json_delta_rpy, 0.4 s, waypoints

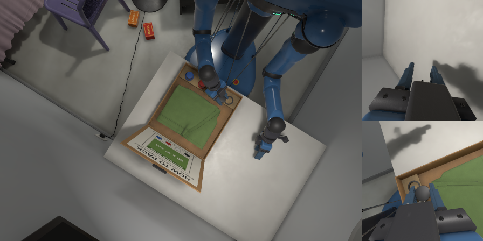R 373 84 120, 14 59 -80, 97 -23 0, 35. L 513 380 103, 60 19 -78, -75 -22 -63, 44. Base. Camera 632 -10 1445, -4 -2 -100, -52 86 0

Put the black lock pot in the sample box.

{"right": {"position": {"x": -27.5, "y": 35.9, "z": -20.0}, "rotation": {"roll": 0.3, "pitch": 0.1, "yaw": 8.1}, "grip": 0.35}, "left": {"position": {"x": -0.1, "y": -0.1, "z": 0.3}, "rotation": {"roll": 0.1, "pitch": 0.0, "yaw": -0.5}}, "base": {"forward": 0.0, "left": -0.3, "turn_left": 0.0}}
